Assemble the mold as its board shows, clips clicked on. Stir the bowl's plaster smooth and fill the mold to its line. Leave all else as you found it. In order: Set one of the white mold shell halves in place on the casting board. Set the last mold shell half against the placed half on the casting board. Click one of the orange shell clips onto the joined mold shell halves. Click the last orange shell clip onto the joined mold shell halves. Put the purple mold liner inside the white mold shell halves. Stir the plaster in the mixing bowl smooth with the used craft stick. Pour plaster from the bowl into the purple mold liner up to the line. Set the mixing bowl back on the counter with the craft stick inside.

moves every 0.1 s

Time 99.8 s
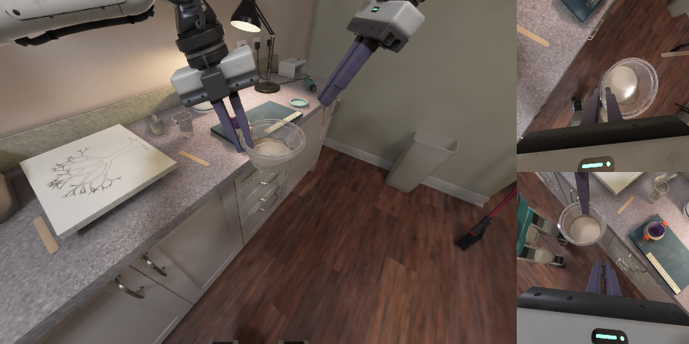C545 R543542353457590499496500600008e596494287 L498559332526597503596474512014e414505291 E500545

B490501434
B491501438
B492500442
B492500446
L500500500 B493500450
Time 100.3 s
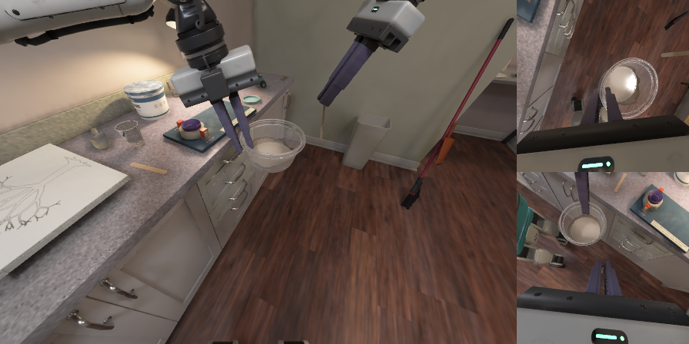C545 R543542353457590498496500600008e596494286 L498559332526597503596474512014e415505292 E500545

B494501455
B494501461
R499500500 B495500466
L499499500 B496500472
B497500477
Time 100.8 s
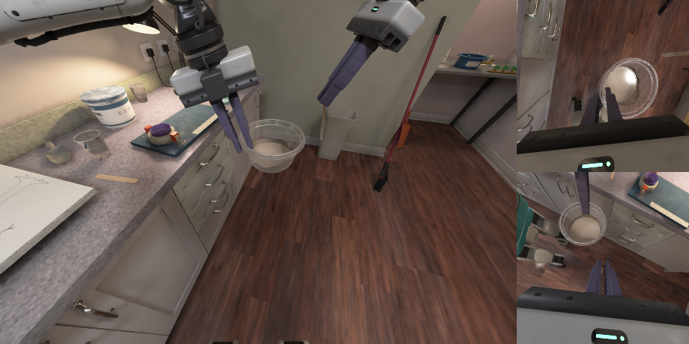C545 R542542353457590499496500600008e597494285 L498559332526597503596474512014e415506292 E500545

R499500501 B497500483
R498500501 L499499500 B498500488
B499500494
B503500501
B512500511
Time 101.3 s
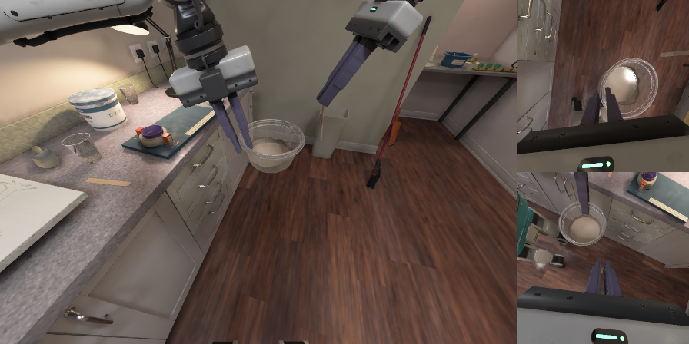C545 R542542353457590499496500600008e597494284 L498559332526597503596474511014e416506293 E500545

B524500522
R499501502 B536501533
L499501502 B546502541
R498501501 L498500501 B554502548
B559503554
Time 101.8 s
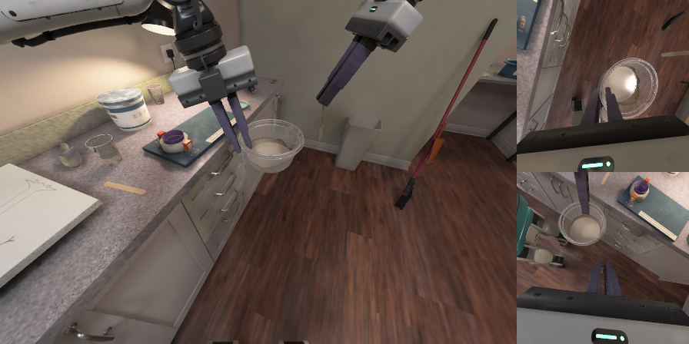C545 R542542353457590498496500600008e598494280 L498559332526597503596474512014e417506292 E500545

B563503558
B564504559
B563504558
B560503555
B554502550
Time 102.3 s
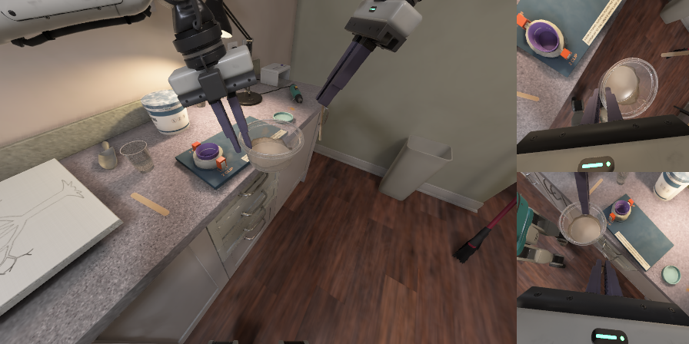C545 R542543353457590498496500600008e598494280 L498559332526597503596474512014e417506291 E500545

B547502543
B538502534
B527501525
B515500514
R502498498 L502498498
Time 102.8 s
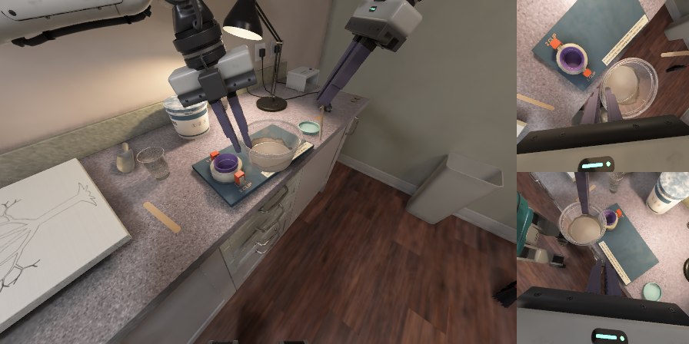C545 R542543353458591498496500600008e597494284 L498559332526596503596474512014e416506292 E500545

hold
hold
hold
hold
hold
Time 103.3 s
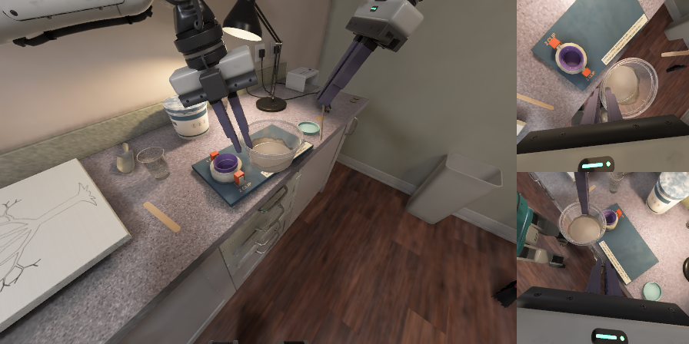C545 R542542353457590498496500600008e597494284 L498559332526597503596474512014e416506293 E500545

R500500499
hold
hold
L498500505503504499500
L496501512507509499500
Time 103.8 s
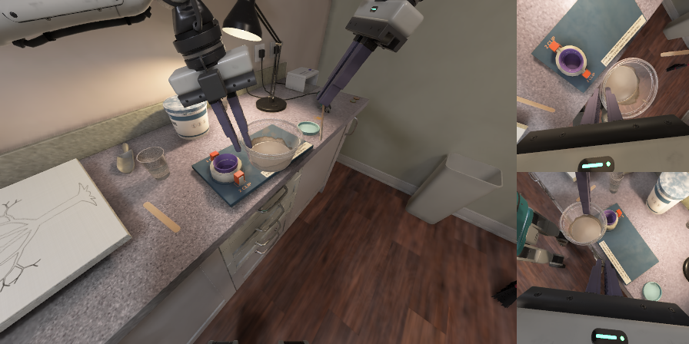C545 R542542353457590498496500600008e597494285 L497559333526596505596473506014e415506293 E500545

L494503517510513498500
L492503521512515498500
L492503522513516498500
L493503523514517497500
L493503522514518497500
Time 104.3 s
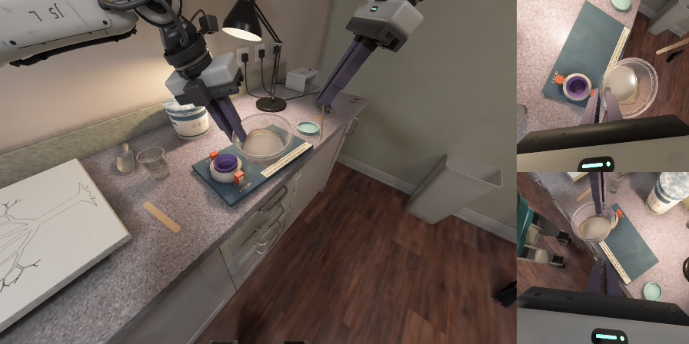C545 R542542353457590498496500600008e597494285 L493562345533592519592473471014e409511292 E500545

L492502522513517498500
L492503522513517498500
L493503522514517498500
L493502522514517497500
L493502522513517497500
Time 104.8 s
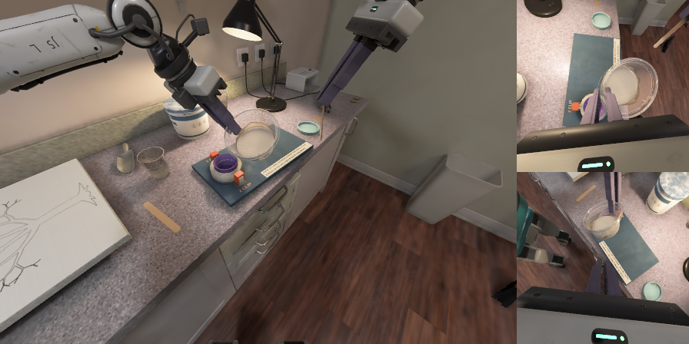C545 R542542353457590498496500600008e597494285 L489563357545585529576481437014e403519291 E500545

L493502521513517498500
L493502521514517498500
L493503521514517498500
L493502521513517498500
L493502520513517497500
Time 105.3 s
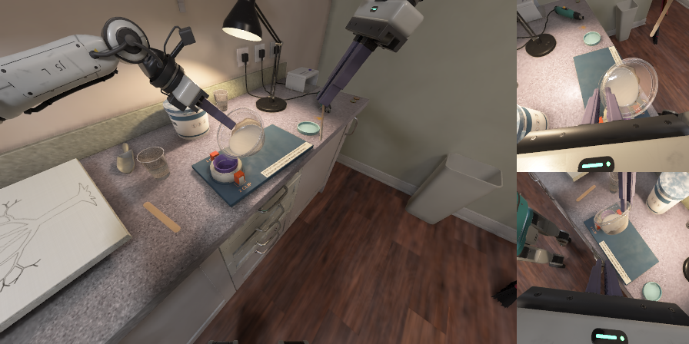C545 R542542353457590498496500600008e597494284 L485565369557575532551498414014e400528290 E500545

L493502519514516497500
L493500514514513496500
L494498508513509494500
L494497501512505492500
L495496496511502490500
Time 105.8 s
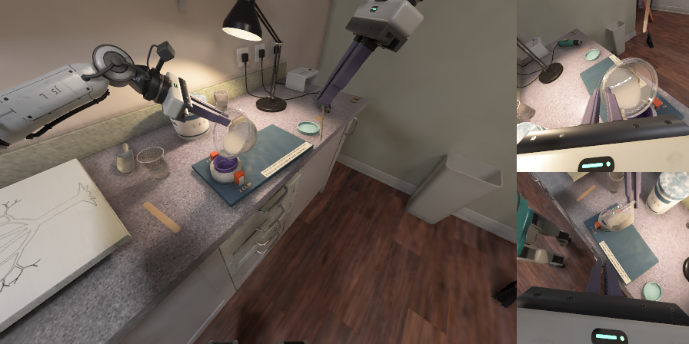C545 R542542353457590498496500600008e597494284 L482565374571560538536517408014e395537287 E500545

L495494494510500490500
L495494494508500491500
L496496495507501493500
L497497496506501494500
L497497496506500494500
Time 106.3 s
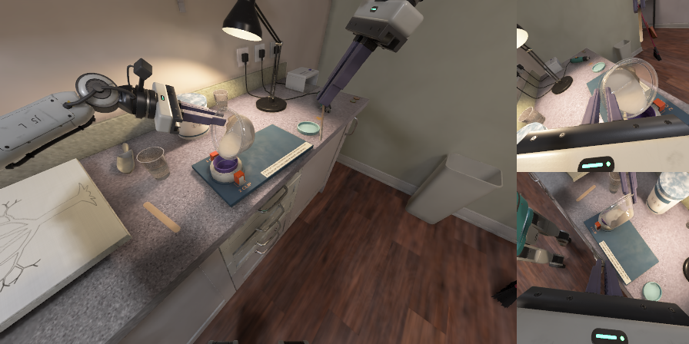C545 R542542353457590498496500600008e597494284 L480563371578543546538525411014e387545279 E500545

L497497496505500494500
L497496497504500495500
L498497498503500496500
L499498498
L499500499
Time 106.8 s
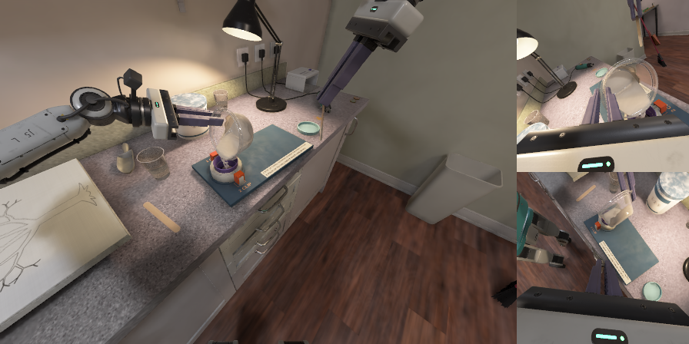C545 R542542353457590498496500600008e597494285 L478561370580535548540528413014e384549275 E500545

hold
hold
hold
hold
hold
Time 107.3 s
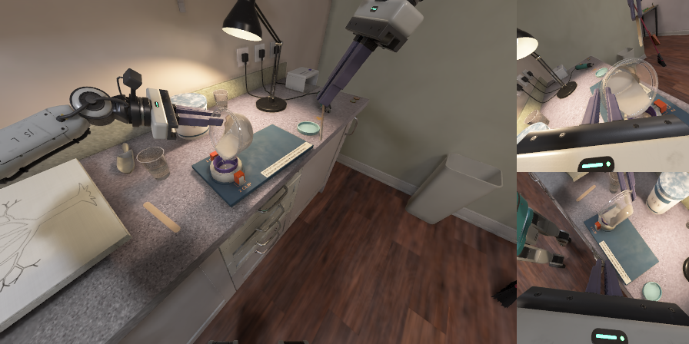C545 R542542353457590498496500600008e597494285 L478562370580535548540528413014e384549275 E500545

hold
hold
hold
hold
hold
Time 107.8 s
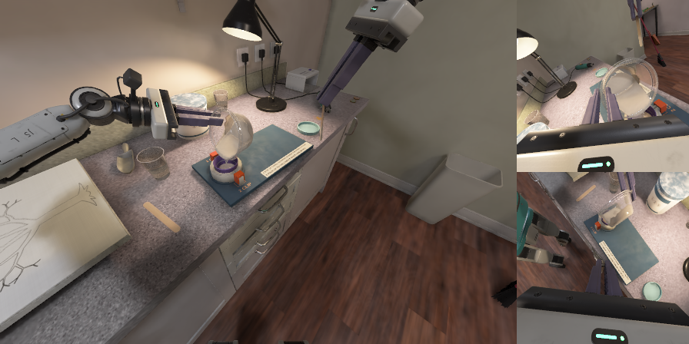C545 R542542353457590498496500600008e597494285 L478562370580535548540528413014e384549275 E500545

hold
hold
hold
hold
hold
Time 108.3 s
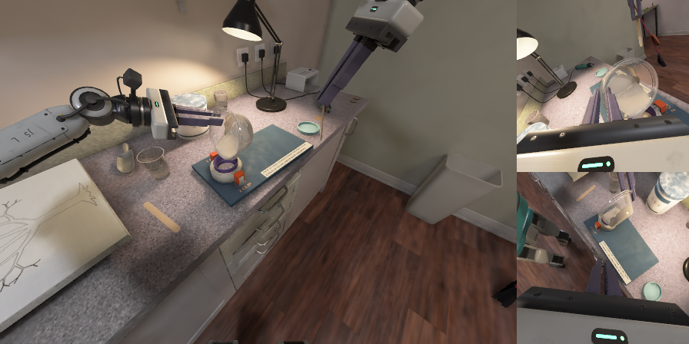C545 R542542353457590498496500600008e597494285 L478562370580535548540528413014e384549275 E500545

hold
L499499499502500498500
L498498498504500497500e496503494
L498497497504500496500
L498497496503501496500
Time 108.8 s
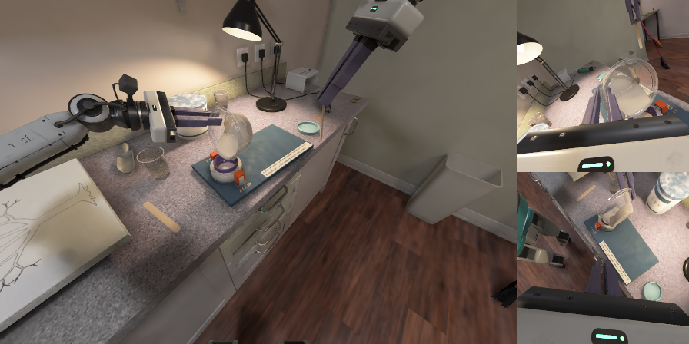C545 R542542353457590498496500600008e597494285 L478561369582529550541530414014e383550273 E500545

L497498497503501496500
L497498497504500496500
hold
hold
hold
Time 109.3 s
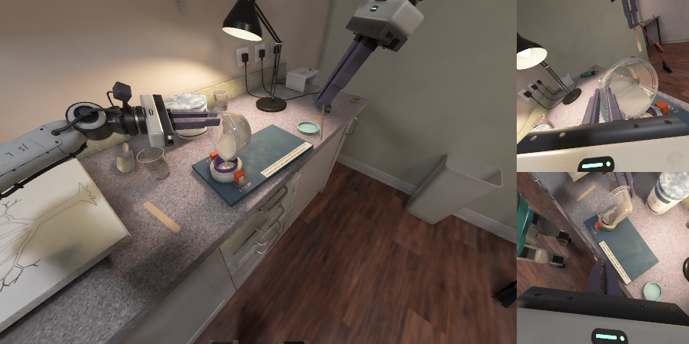C545 R542542353457590498496500600008e597494285 L477560368583523550542532415014e382553270 E500545

hold
hold
hold
hold
hold
